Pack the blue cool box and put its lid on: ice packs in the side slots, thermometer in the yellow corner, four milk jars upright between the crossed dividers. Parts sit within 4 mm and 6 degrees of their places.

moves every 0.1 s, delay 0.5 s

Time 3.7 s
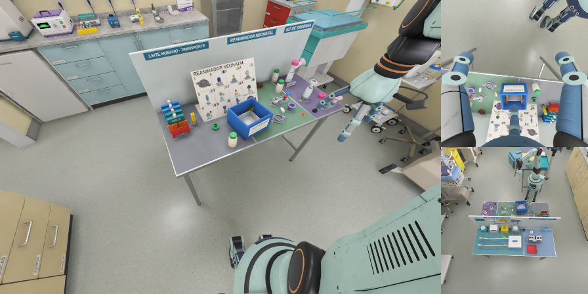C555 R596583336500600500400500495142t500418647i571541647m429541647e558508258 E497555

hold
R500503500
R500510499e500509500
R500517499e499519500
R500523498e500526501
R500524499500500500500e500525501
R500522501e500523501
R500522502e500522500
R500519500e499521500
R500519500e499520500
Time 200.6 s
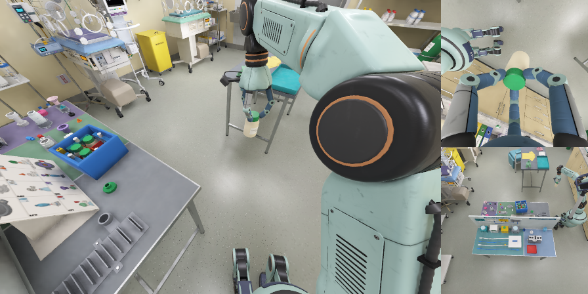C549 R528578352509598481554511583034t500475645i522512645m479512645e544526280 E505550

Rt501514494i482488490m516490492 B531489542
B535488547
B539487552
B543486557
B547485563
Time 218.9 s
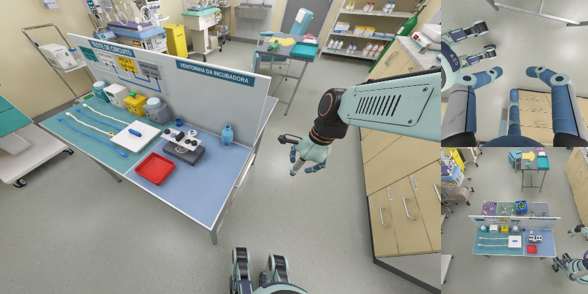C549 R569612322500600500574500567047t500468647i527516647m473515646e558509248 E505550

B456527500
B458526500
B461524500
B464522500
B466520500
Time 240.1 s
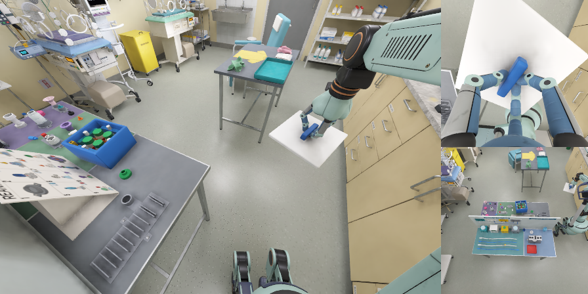C549 R578588342501600508566505425011t500479646i506507642m493507643e558512254 E505550

B522486500
B520488500
B516490500
B512492499
Rt500522488i496484493m503486494 B509494500
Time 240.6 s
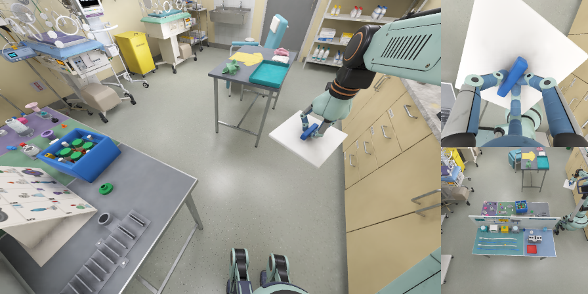C549 R578588342501600508566505425011t500479646i506507642m493507643e558512253 E505550

B506496500
hold
hold
hold
hold
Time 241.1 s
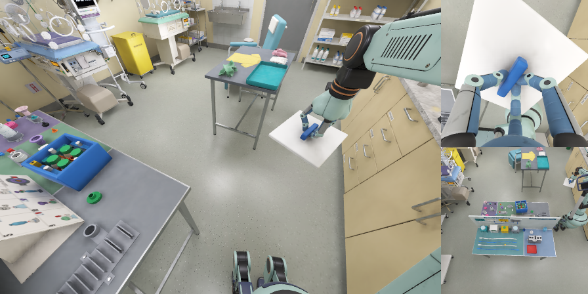C549 R578588343501600508566505425011t500479646i506507642m493507642e558512254 E505550

hold
hold
B502499503
B506498508
B511497515
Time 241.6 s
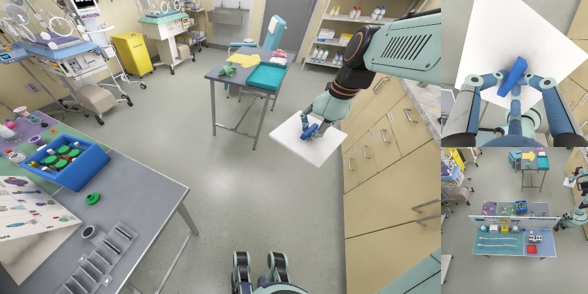C549 R578588343501600508566505425011t500479646i506507642m493507642e558512254 E505550

B516495521
B521493527
Rm502486495 B525492533
B530492539
B534491543
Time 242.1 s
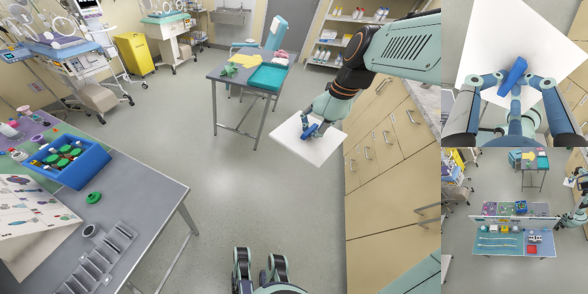C549 R578588343501600508566505425011t500479646i506507642m493507642e558512254 E505550

B538489549
B541488554
B545488559
B548487563
B551487566
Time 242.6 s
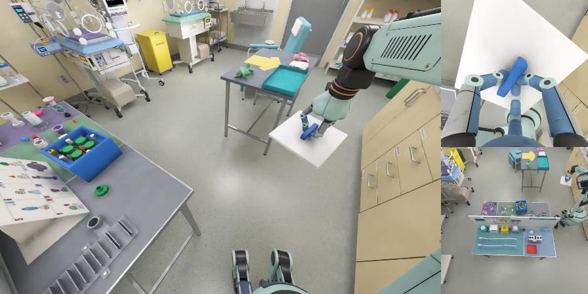C549 R578588343501600508566505425011t500479646i506507642m493507642e558512254 E505550

B553486570
B556485573
B559485577
B561485578
B564484582
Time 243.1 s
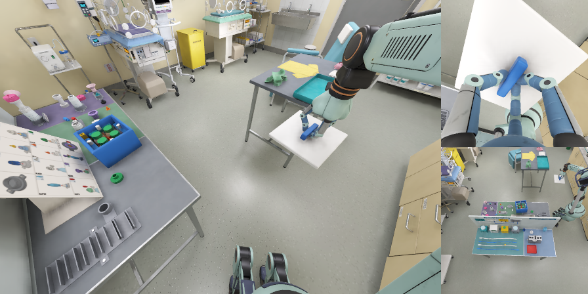C549 R578588343501600508566505425011t500479646i506507642m493507642e558512254 E505550

B564484584
B565484585
B565484585
B565484584
B566484585
